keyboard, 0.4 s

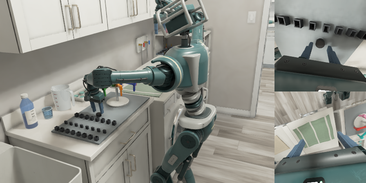R 150 262 1777, 0 100 0, -53 0 -85, 110. L -271 633 1300, 7 99 11, -86 0 51, 48. Base. Camera 680, -2 37 93, 100 6 0

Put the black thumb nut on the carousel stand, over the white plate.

L> f16
